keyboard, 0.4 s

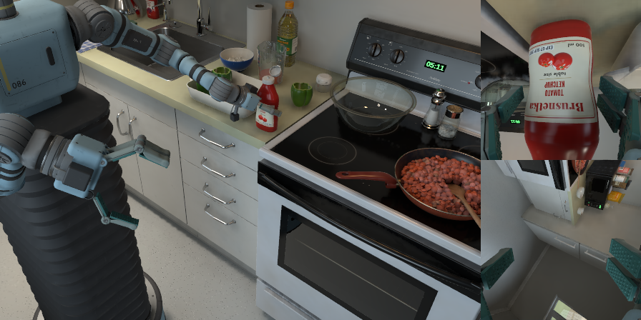R -145 487 552, 88 47 -1, 46 -85 26, 120. L 96 783 1339, 68 55 48, -58 0 82, 100. Camera 867, 0 60 80, 100 0 0

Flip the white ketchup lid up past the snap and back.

L> a23 r12 s19 z18
